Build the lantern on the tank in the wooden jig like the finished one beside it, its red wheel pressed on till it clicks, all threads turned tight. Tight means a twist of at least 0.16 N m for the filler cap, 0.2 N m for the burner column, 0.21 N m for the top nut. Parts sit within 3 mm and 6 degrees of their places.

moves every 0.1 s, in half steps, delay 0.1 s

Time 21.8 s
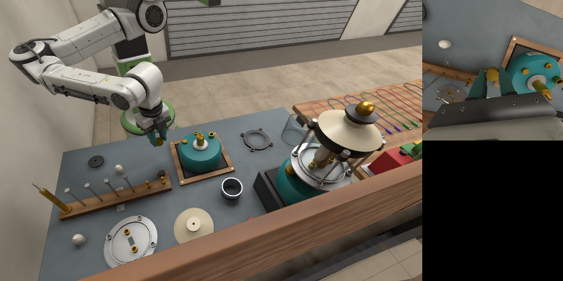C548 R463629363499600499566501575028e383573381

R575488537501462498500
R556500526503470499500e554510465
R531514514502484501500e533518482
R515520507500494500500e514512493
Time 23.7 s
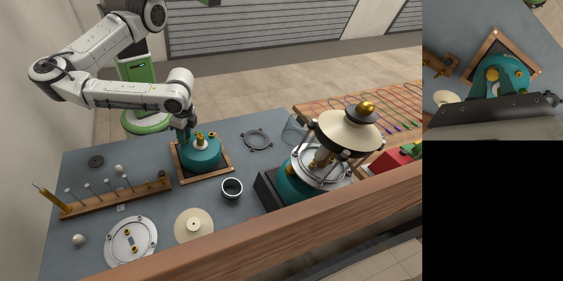C548 R481639372499600500539500592028e399578370

hold
hold
R500502500500546500500e498524508
R500502500500592500500
R500502500498616499500e500544515
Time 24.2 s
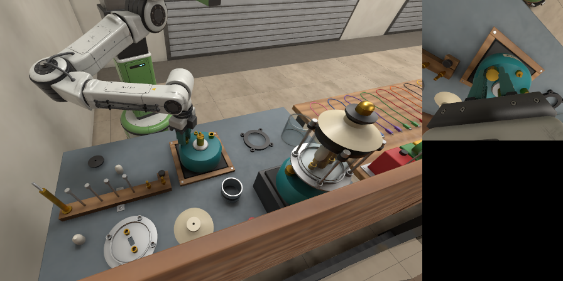C548 R481639372499600500549500587028e399579371

R500502500498618499500
R500502500500620500500e501548518
R500502500501620498500
R500502500500618500500e503552521
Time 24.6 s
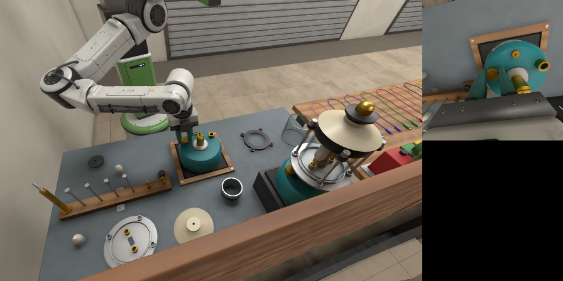C548 R481639372500600500597500523028e399588374

R500502500500618500500
R500502500498618499500
R498502499498616499500e502520510
R498502499500614500500e499512506
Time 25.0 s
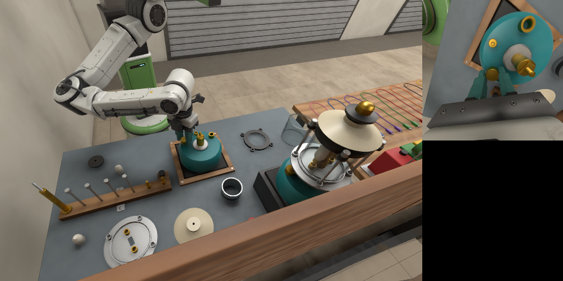C548 R482639372500600500576500434028e401598378

R498502499501614498500e497504505
R498502499498614499500e496502503
R498502499498612499500e499502502
R497502501500612500500e500506504
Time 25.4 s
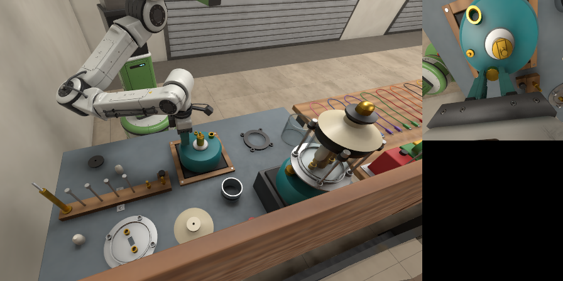C548 R482639372501600500505500400028e401599378

R499502502500614500500e503506504
R499502502500614500500e499494497
R499502502500614500500e500500500
R497502501500614500500e500498500
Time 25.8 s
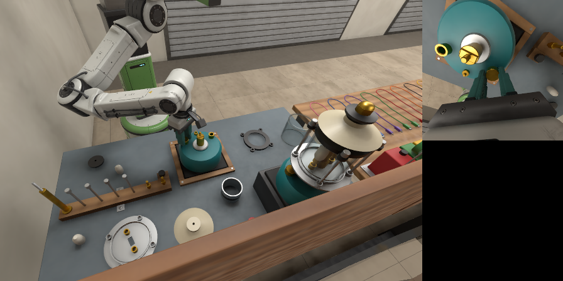C548 R482639372501600499431500427028e401599378

R499502502500612500500e502504501
R499502502502612501500e503500499
R499502502502614501500e500502500
R499502502500614500500e500500500
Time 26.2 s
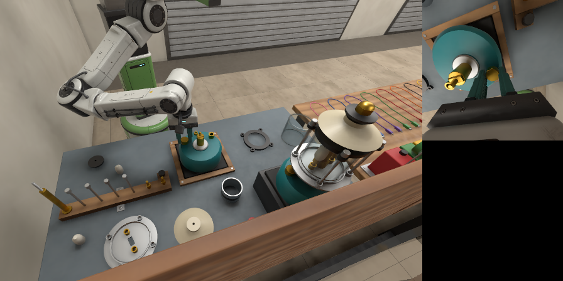C548 R481639372500600499401500489028e401599378

R499502502500614500500e499494497
R499502502500612500500e500500500
R499502502501612498500e497498501
R500502500501614498500
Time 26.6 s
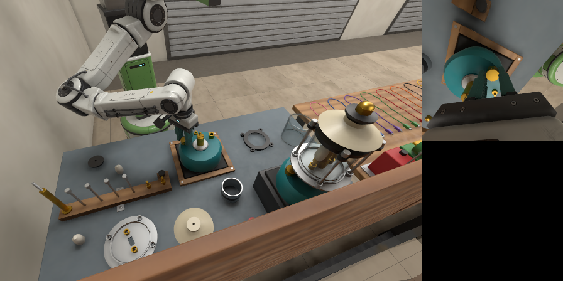C548 R481639372499600499430500572028e401598378

R500502500500616500500
R500502500500608500510
R500502500500568500508
hold
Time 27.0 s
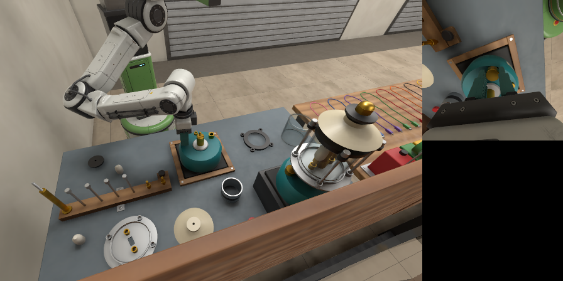C548 R481639372500600500499500600028e403605381

hold
hold
hold
hold
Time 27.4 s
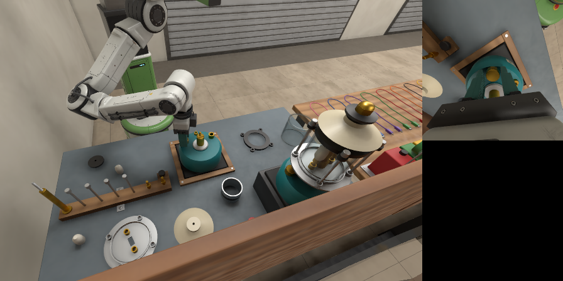C548 R481640372499600500504500600036e403605381

hold
R502498501500454500500
R500498500500408500500
R497500501500386500500
R499500502500384500500
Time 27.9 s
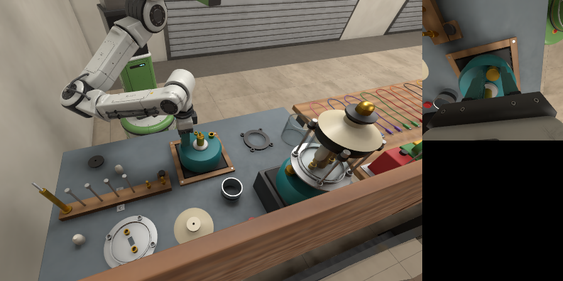C548 R481640372499600500453500588036e401598378

R500498500500382500500
R500498500500382500500e492456483
R500500500500382500500
R499500502500384500500
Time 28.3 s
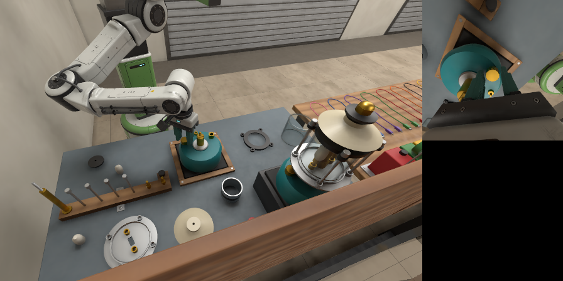C548 R481640372500600499403500523036e399588374

R500498500500384500500
R500498500500382500500e497460488
R500500500502382501500
R500500500500384500500
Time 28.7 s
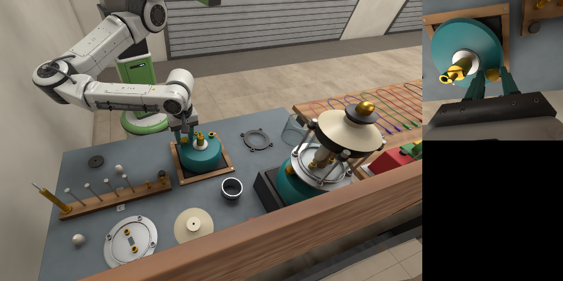C548 R481640372500600499413500451036e399581372

R500498500500384500500
R500498500500382500500e502468492
R500498500500382500500
R500500500500382500500
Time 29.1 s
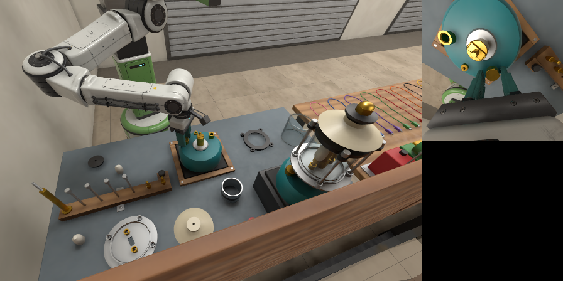C548 R481639372500600499489499401036e399571369

R499500502500384500500
R500500500502384501500e503472493
R500498500502382501500
R500498500500382500500
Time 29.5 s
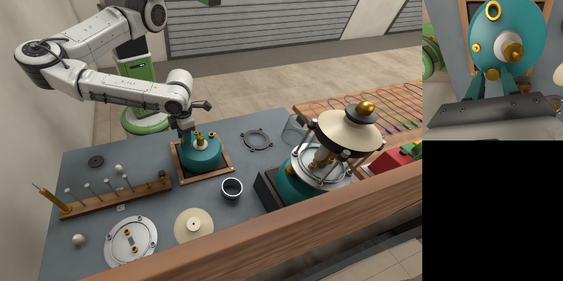C548 R481640372500600500559500419036e400566368

R500498500500384500500e503474495
R500500500500384500500
R500500500500382500500
R500498500500382500500e504478495
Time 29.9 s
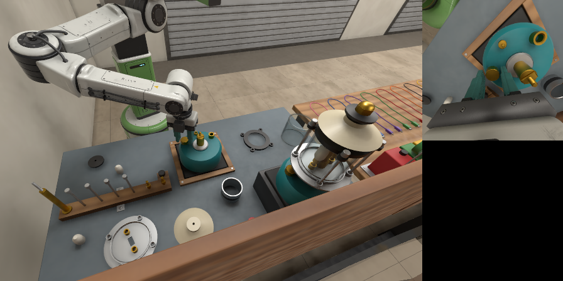C548 R481639371500600500600500501036e402559366

R500498500500382500500
R500500500500390500464
R500500500500430500500
R499500502
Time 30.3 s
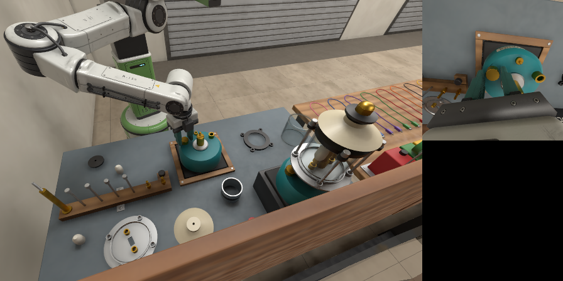C548 R481639372500600500575500566036e403555365

R500498500500496500500
hold
hold
hold
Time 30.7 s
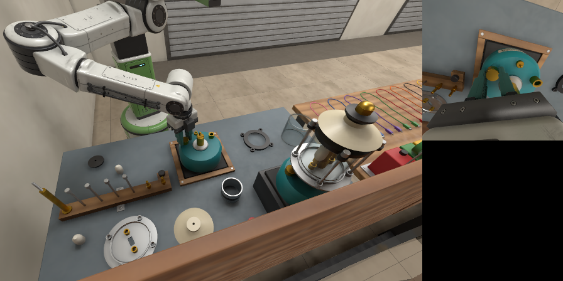C548 R481639372500600500573500568028e403555365

hold
R500500500500546500500
R500500500500592500500
R500500500500612500500e491524505
R500500500500614500500
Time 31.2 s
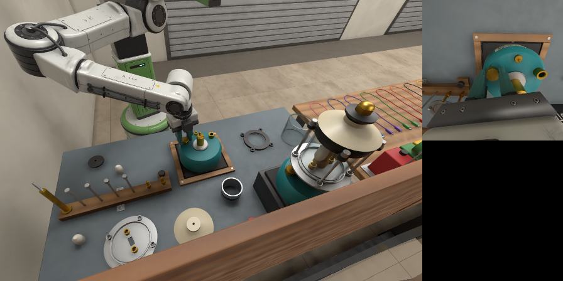C548 R481639372500600500595500532028e402558366

R500500500500616500500
R498500499500614500500e495528506
R498500499500614500500
R498500499500614500500
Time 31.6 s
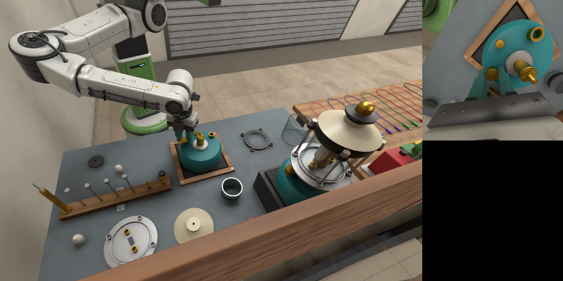C548 R482639372501600500588500453028e401563367

R500500500500616500500e495530506
R500500500500616500500
R500500500500614500500
R497500501500614500500
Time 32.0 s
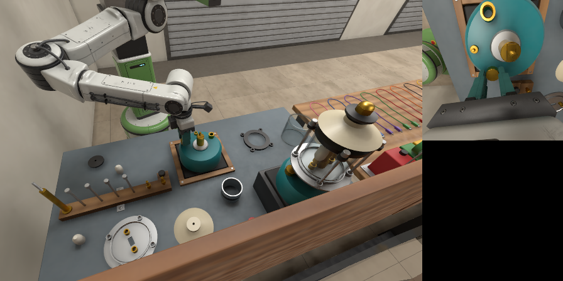C548 R482639372500600500534500406028e400568368

R497500501500614500500e495536511
R499500502500614500500
R499500502500614500500
R499500502500616500500
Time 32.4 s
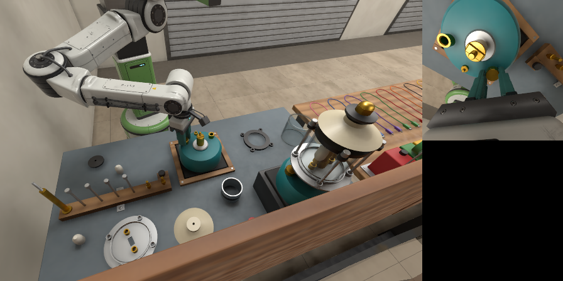C548 R482640372500600499446499416028e399576370

R499500502500616500500e499542513
R499500502500614500500
R499500502501614498500
R499500502501614498500
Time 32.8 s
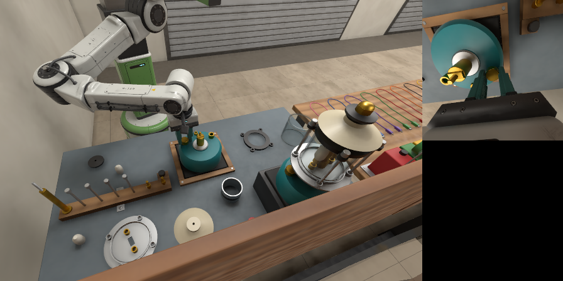C548 R481640372500600499401500483028e399584373

R499500502500614500500
R499500502500614500500e502516505
R499500502501614498500e498506504
R500500500501616498500e501494498
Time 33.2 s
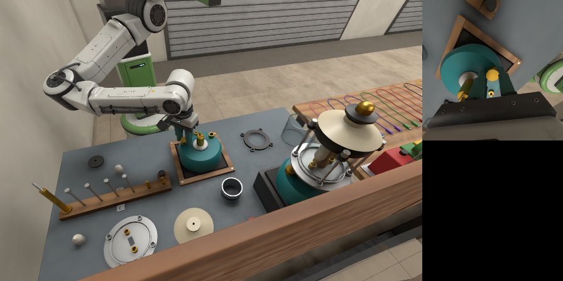C548 R481640372499600499421500561028e399589374

R500500500500616500500
R500500500500606500510
R500500500500568500508
R500500500500528500500
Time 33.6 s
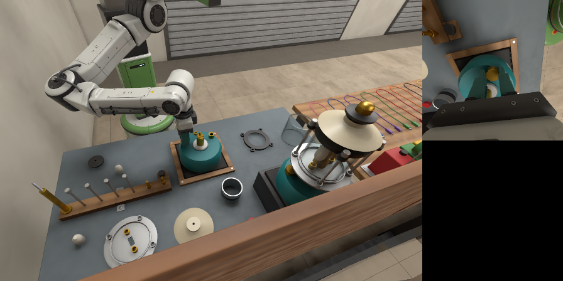C548 R481640372500600500479500598028e400591375

hold
hold
hold
hold
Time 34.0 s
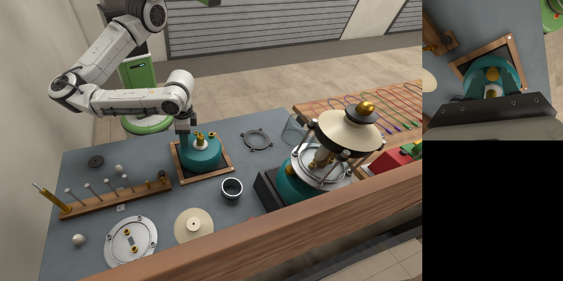C548 R481640372500600500492500600036e400592376

hold
R500498500500452500500
R500498500500406500500
R499498502500384500500
R501500503500384500500
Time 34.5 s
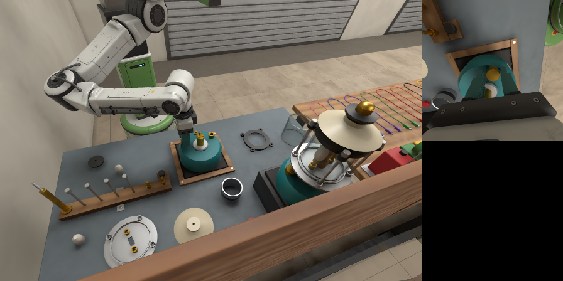C548 R481640371500600500451500587036e399586373

R502500501500382500500
R500500500500382500500
R500498500500384500500
R500498500500384500500e497468492
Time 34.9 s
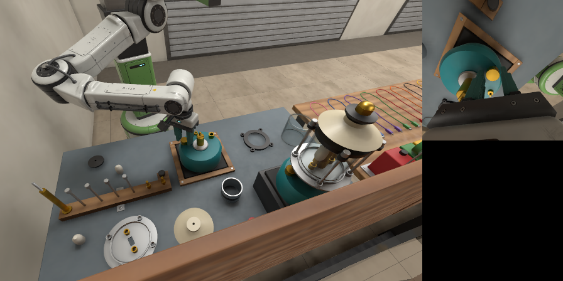C548 R481640372499600499402500521036e399577370

R500498500500382500500
R499500502500382500500
R500500500500382500500
R500500500500384500500
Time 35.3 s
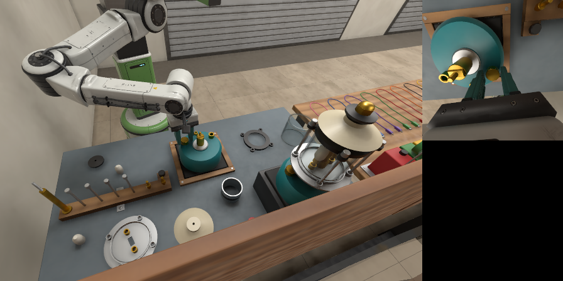C548 R481640372500600499414499449036e400571369

R500498500500384500500e503474495
R500498500500382500500
R500498500500382500500
R498498499500384500500
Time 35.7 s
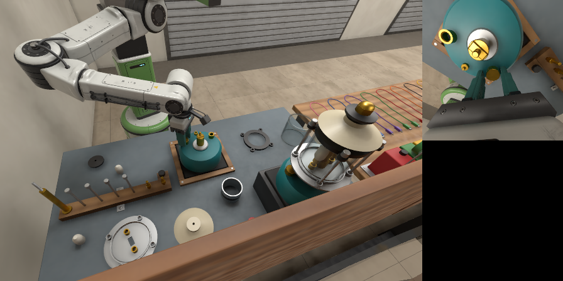C548 R481640372500600499491499400036e401563367

R498500499502384501500
R500500500502382501500e504480495
R502500501500382500500
R502500501500382500500
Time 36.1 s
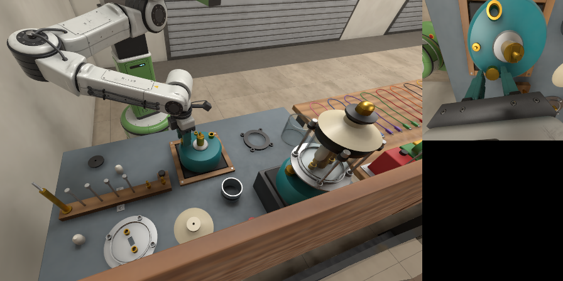C548 R481640372500600500569500427036e402558366

R500498500500384500500
R498498499500384500500
R500500500500382500500e504484497
R500500500500382500500
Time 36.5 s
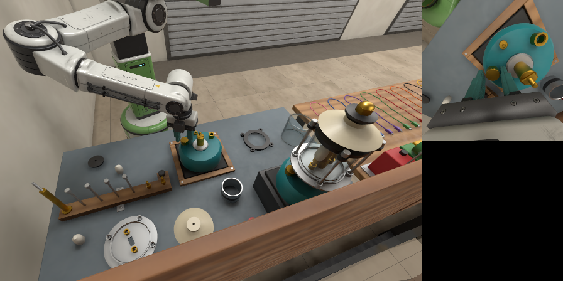C548 R481640371500600500600500503036e404553365

R500500500500384500500
R500498500500390500464
R500498500500430500500
R499500502500472500500
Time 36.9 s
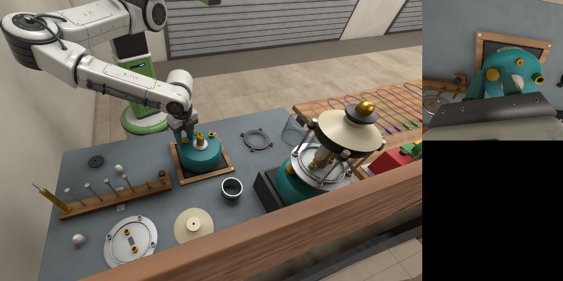C548 R481639371500600500568500573036e405550364

R499500502
hold
hold
hold
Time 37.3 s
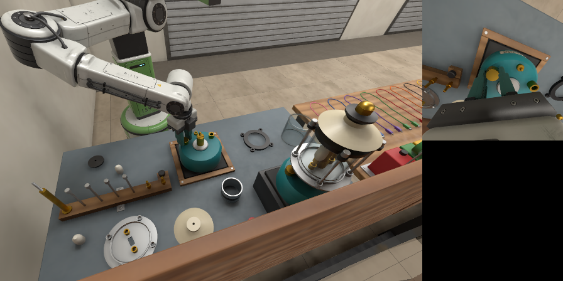C548 R481640372500600500564500577028e405550364

hold
R500498500500548500500
R500498500500594500500e489520504
R500498500500616500500
R500498500500616500500
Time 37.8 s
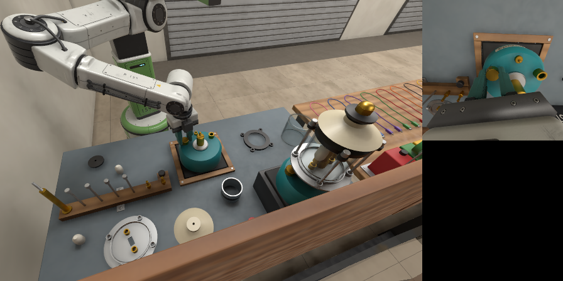C548 R481640372500600500594500533028e404553365

R500498500500616500500
R500498500500616500500
R500498500500618500500e489522504
R500498500500618500500
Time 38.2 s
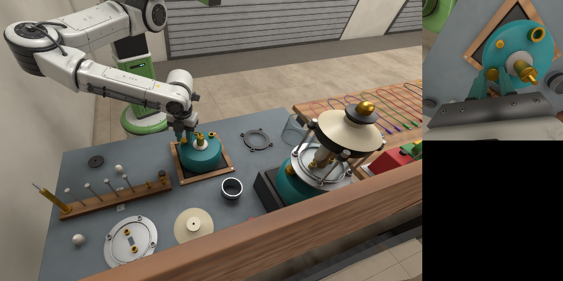C548 R481640372500600500588500452028e403557365

R500498500500616500500
R500498500500616500500e489526506
R500498500500618500500
R499498502500618500500
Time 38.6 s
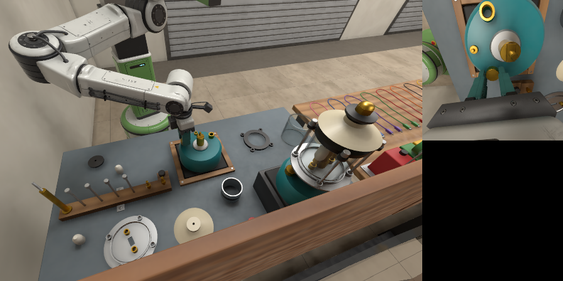C548 R482640372500600500523500403028e401562367

R499498502500616500500
R499498502500616500500
R499498502500618500500e489534508
R499498502500618500500
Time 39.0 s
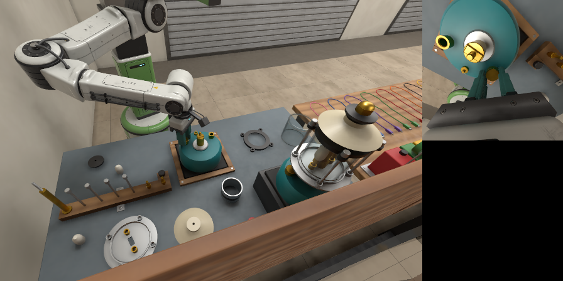C548 R481640372500600500442500418028e400568368

R499498502500616500500
R499498502500616500500
R499498502500616500500
R499498502500618500500e497540512
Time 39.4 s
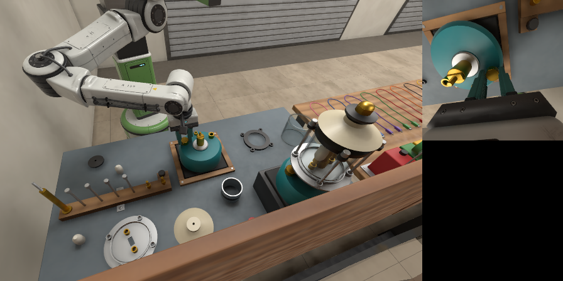C548 R481640372500600500401500488028e399575370

R499498502500618500500
R499498502500616500500
R499498502500616500500
R499498502500618500500
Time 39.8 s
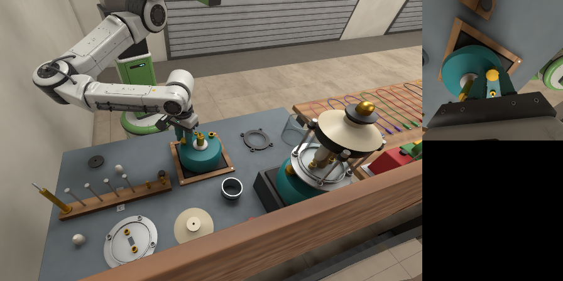C548 R481640372500600500425500567028e399583372

R500498500500618500500e503548517
R502498501500608500510
R502498501500570500508
hold
